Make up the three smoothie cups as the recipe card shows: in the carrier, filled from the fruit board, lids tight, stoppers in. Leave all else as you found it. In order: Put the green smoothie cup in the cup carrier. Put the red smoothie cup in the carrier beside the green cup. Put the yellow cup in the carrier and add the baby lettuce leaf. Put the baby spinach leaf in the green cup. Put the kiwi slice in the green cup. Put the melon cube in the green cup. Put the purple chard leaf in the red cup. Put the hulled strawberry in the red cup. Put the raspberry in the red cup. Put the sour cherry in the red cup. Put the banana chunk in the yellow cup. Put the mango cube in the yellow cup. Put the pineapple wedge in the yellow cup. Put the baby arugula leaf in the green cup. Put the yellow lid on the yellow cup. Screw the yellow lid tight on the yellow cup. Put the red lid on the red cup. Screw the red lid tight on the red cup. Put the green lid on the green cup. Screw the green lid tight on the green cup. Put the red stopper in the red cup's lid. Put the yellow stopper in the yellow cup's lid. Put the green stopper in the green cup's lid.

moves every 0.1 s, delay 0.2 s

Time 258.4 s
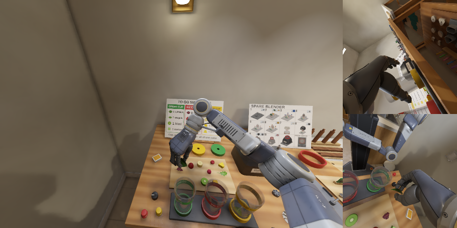C530 R512598329500600500416500446012t515533624i523560625m506560625r490540563l478540557e589578304 L571635287508518598400500508096t515512623i521394624m504394625r487393622l473398604e469636265

R504514462499520500500e529519475
R502523474500517500500e518527478
R500525488500513500500
R499516496499507500500
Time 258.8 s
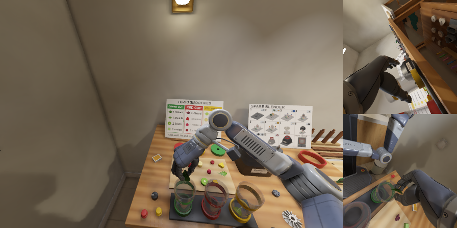C530 R514603314500600500403500476012t515533624i523560625m506560625r490540563l478540557e600586295 L571636287508517598400500508096t515512623i521394624m504394625r487393622l473398604e469636266

hold
hold
hold
R499499499t500502500i500499500
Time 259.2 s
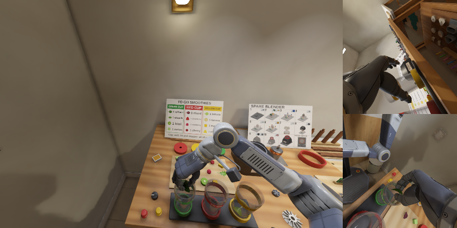C530 R515607313500600499402500482012t515533624i523560625m506560625r490540563l478540557e602590292 L571635287508518598400500508096t515512623i521394624m504394625r487393622l473398604e469636265

Rt500501500i500499500m500499500
Rt500499500i500501500m500501500
Rt500498500i500502500m500502500
Rt500497500i500504500m500504500
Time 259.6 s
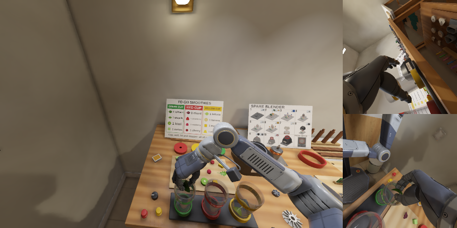C530 R515607313500600499402500482013t515532625i524560625m506561626r490540563l478540557e601590292 L571635287508518598400500508096t515512623i521394624m504394625r487393622l473398604e469636266

R499498500t500495500i500505500m500505500
R502491502500499500500t500490500i500510500m500510500r500500502l500500501
R507485506500498500500t500497500i500503500m500503500
R519487515500496500500t501491500i500509500m500509500r500500502l500500502
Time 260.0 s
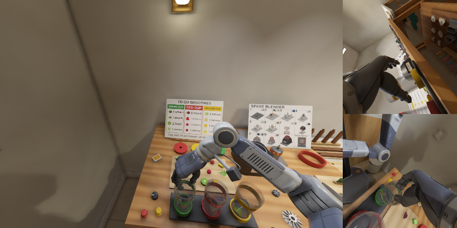C530 R516605314500600499402500481028t514525625i524568625m506569625r490540563l478540557e601589292 L571635287508518598400500508096t515512623i521394624m504394625r487393622l473398604e469636266

R531493525500494500500t501489500i500511500m500511500r500500502
R537497530500493500500
R536500530500492499500l501499501e505491499
R533509527501491499500
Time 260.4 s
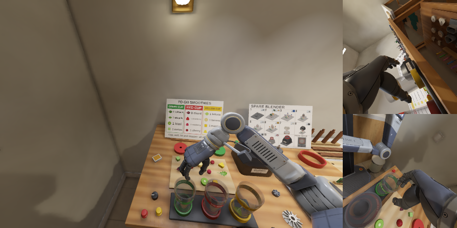C530 R528602324499600499404499474048t515516625i524578625m506579626r490540566l478540559e603587292 L571635287508518598400500508096t515512623i521394624m504394625r487393622l473398604e469636266

R530521524501491499500
R523533518500491499500
R515541513500491500500
R508545508500493500500e496514497
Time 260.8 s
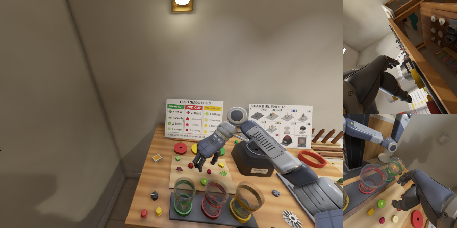C530 R542613335500600499409500459052t515514625i524580625m506580626r490540566l479539559e604588291 L571635287508518598400500508096t515512623i521394624m504394625r487393622l473398604e469636265

R504545503501494499500
R501538500501495499500
R499528499500496500500
R499514499
